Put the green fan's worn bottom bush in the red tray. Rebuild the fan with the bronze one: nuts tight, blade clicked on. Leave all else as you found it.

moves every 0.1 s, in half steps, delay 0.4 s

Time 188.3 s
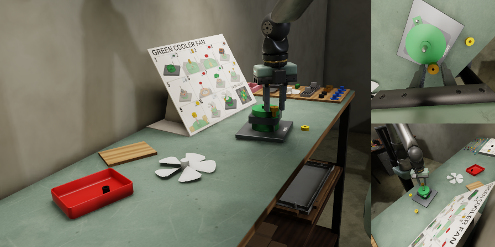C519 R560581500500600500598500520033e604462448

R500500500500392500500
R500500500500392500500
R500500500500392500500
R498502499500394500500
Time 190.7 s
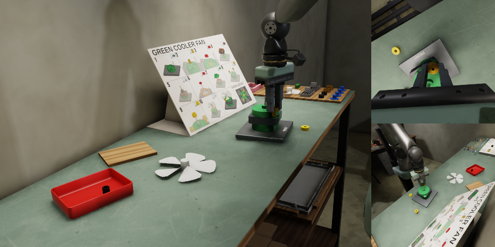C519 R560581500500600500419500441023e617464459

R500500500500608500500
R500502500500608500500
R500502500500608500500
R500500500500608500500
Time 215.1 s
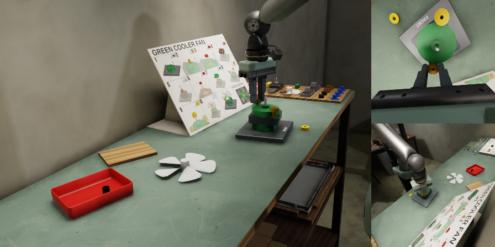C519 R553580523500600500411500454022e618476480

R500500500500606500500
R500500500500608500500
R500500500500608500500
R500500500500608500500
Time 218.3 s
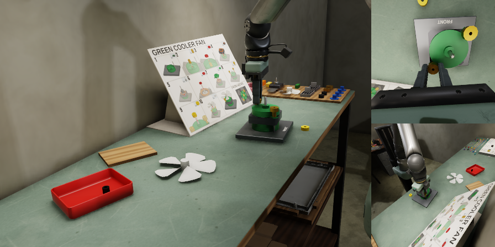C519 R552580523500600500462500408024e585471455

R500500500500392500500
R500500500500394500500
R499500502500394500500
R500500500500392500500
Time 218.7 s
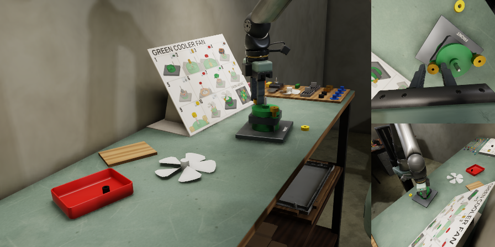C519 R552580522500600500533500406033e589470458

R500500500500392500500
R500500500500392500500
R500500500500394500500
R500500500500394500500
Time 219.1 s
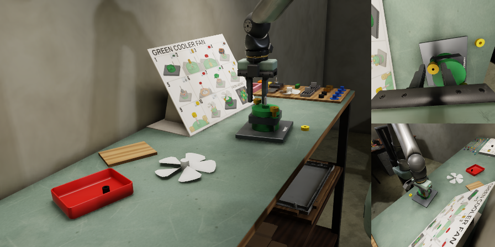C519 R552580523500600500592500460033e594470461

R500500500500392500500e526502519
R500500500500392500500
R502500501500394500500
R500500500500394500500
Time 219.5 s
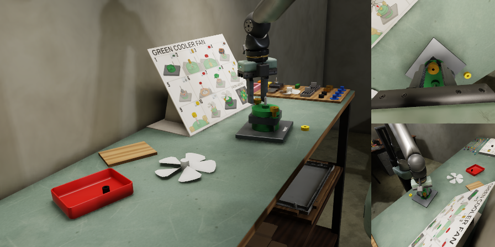C519 R552580523500600500592500540033e598470463

R500500500500392500500
R500500500500392500500
R500500500500394500500
R500500500500394500500
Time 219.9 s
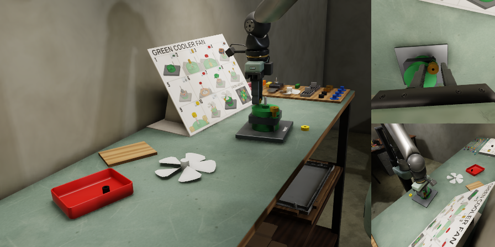C519 R552580523500600500533500594033e603471467

R500500500500392500500
R500500500500392500500
R500500500500392500500
R500500500500394500500e529512524
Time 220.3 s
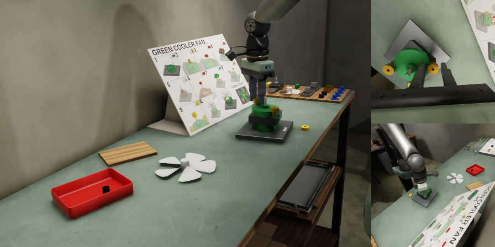C519 R552580523500600500454500589033e607472471

R500502500500394500500
R500500500500394500500
R498500499500400500500
R500500500500438500500
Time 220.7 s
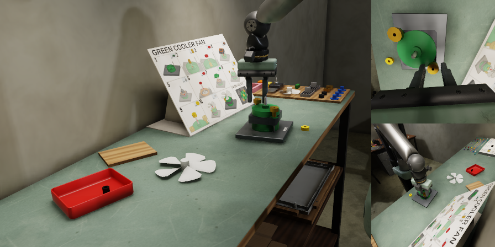C519 R552580523500600500403500525033e612473475

hold
hold
hold
R500500500500500500467
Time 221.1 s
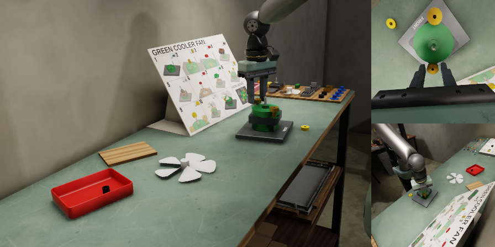C519 R552580523500600500414500449033e618476480

hold
hold
hold
R500500500499508502500
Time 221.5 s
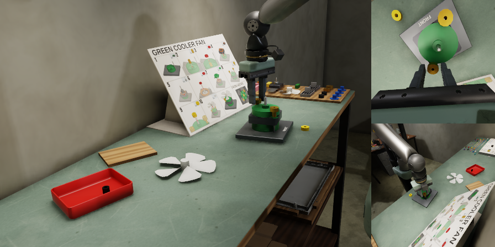C519 R552580523500600500419500441033e619477481

R500500500499546502500
R500500500500586500500
R500500500500604500500
R500500500500606500500
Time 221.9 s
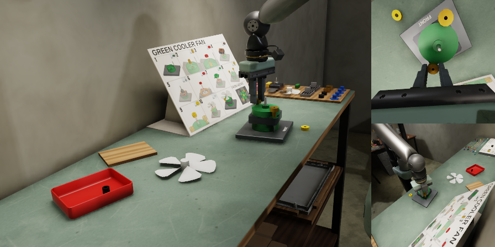C519 R552580523500600500419500442023e619477481

R500500500500608500500
R500500500500608500500
R500500500500608500500
R500500500500606500500
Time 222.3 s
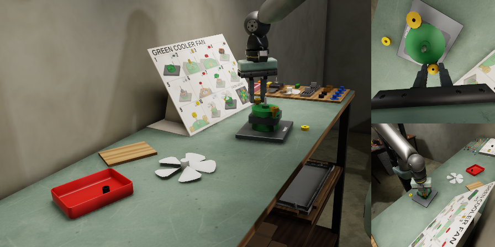C519 R552580523500600500400500502023e615474477

R500500500500606500500
R500500500501608498500
R499500502501608498500
R499500502500606500500e483498490
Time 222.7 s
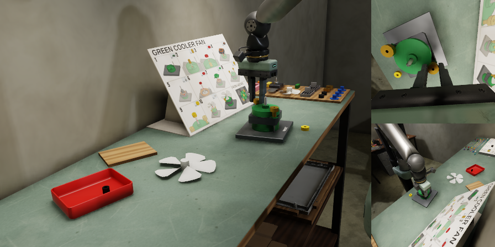C519 R552580523500600500434500575023e609472472

R499500502500606500500
R500500500500608500500
R499500502500608500500
R499500502500606500500
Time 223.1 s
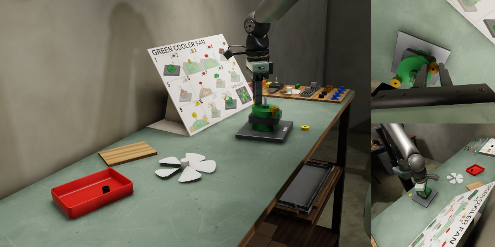C519 R552580523500600500510500600023e604471468

R500500500500606500500
R500500500500606500500
R500500500500608500500
R500500500500608500500
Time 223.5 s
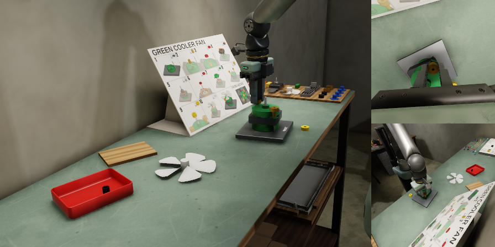C519 R552580523500600500580500561023e600470465

R500500500500608500500
R500500500500606500500
R500500500500608500500
R500500500500608500500e486502489
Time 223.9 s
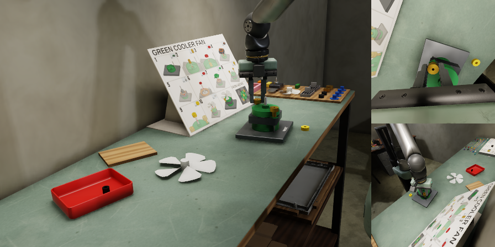C519 R552580523500600500599500483023e595470462

R500500500500606500500
R500500500500606500500
R500500500500608500500
R500500500500600500500
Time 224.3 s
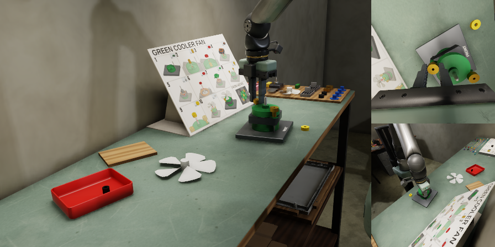C519 R552580523500600500554500416023e591470459

R500500500500562500500
hold
hold
hold
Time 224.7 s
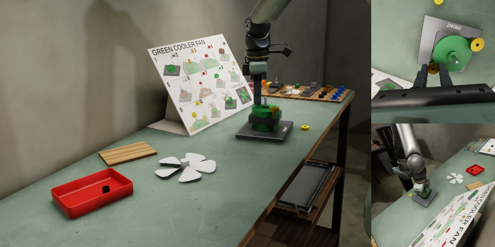C519 R552580523500600500477500403023e587471456

R500500500500454500510
R500500500500408500500
R500500500501394498500
R500500500501394498500
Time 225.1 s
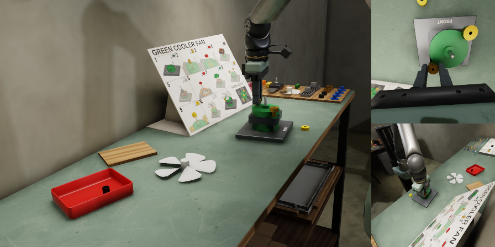C519 R552580523500600500460500409023e585471455

R500500500500392500500
R499500502499392502500
R500500500500394500500
R500500500500394500500e524498518
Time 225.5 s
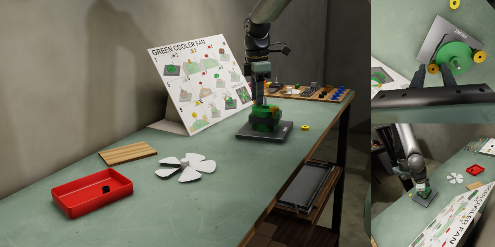C519 R552580523500600500523500403033e588471457

R500500500500392500500
R502500501500392500500
R500500500500394500500
R500500500500394500500
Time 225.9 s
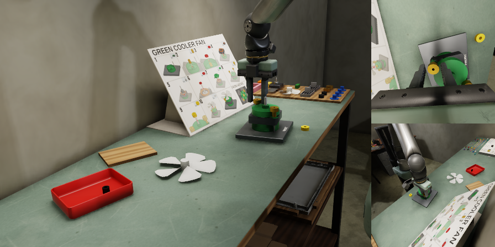C519 R552580523500600500587500451033e592470460

R500500500500392500500
R500500500500392500500
R500500500500392500500
R500500500500394500500
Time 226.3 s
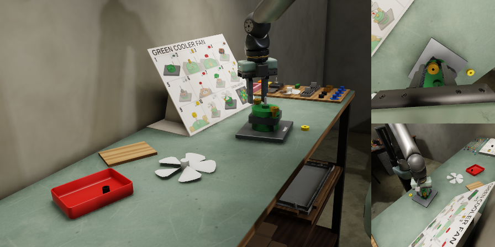C519 R552580523500600500595500530033e597470463

R500500500500394500500
R500500500500392500500
R500500500500392500500e526506519
R500500500500392500500
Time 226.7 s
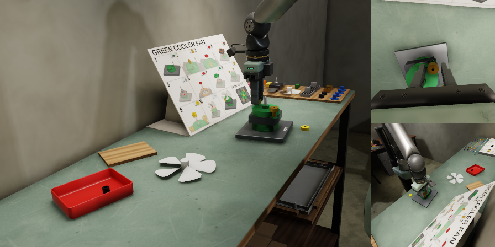C519 R552580523500600500542500591033e601470466

R500500500500394500500
R500500500500394500500
R500502500500392500500
R500500500500392500500
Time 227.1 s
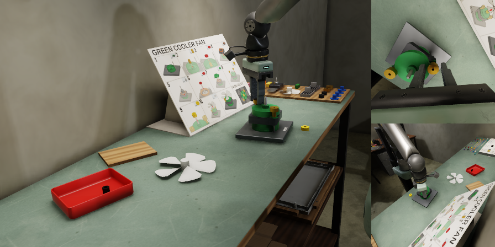C519 R552580523500600500462500593033e606471470

R500500500500394500500
R500500500500394500500e531514526
R500500500500392500500
R500500500499400502500
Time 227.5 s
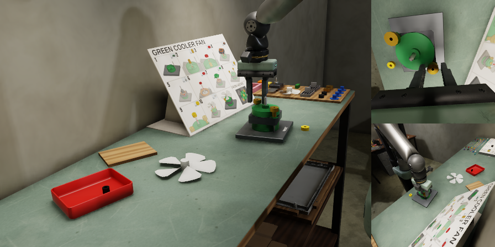C519 R552581523500600500406500535033e611473474

R500500500499438502500
hold
hold
hold
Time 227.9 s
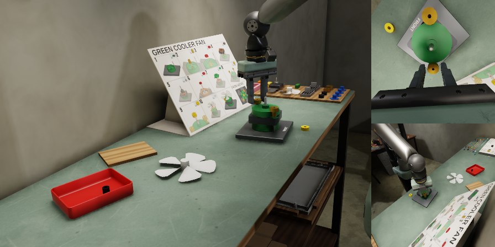C519 R552580523501600500410500456033e617476479

R500500500500500500466
hold
hold
hold
R500500500500508500500
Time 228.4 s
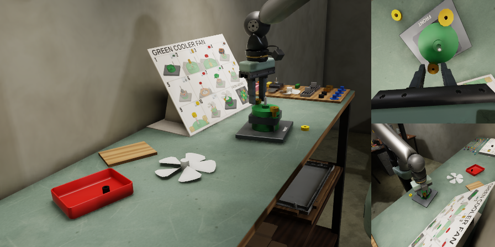C519 R552580523500600500419500441033e619477481

R500500500500546500500
R500500500500586500500
R500500500500604500500
R500500500500608500500
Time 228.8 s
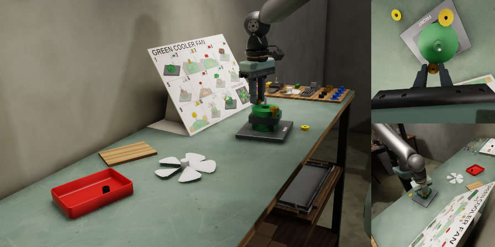C519 R552580523500600500419500441023e619477481

R500500500501608498500
R498500499501606498500
R500500500500606500500
R500500500500608500500
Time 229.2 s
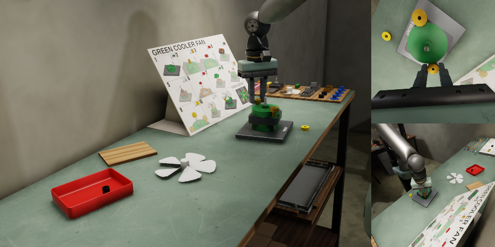C519 R552580523500600500400500492023e615475477

R499500502500608500500
R497500500500606500500
R499500502500606500500
R499500502500608500500
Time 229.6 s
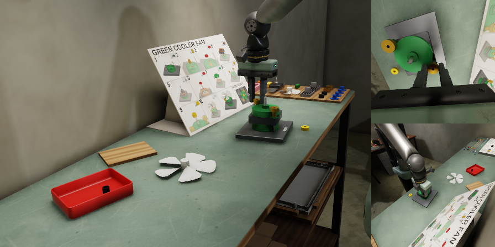C519 R552580523500600500426500567023e609472472

R499500502500608500500
R499502502500608500500
R499500502500606500500
R499500502500606500500e486500492
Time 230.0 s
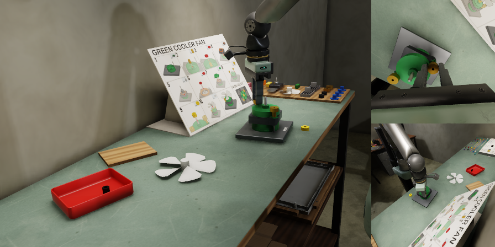C519 R552580523500600500499500600023e604471468

R499502502500608500500
R499502502500608500500
R499502502500608500500
R499502502500608500500
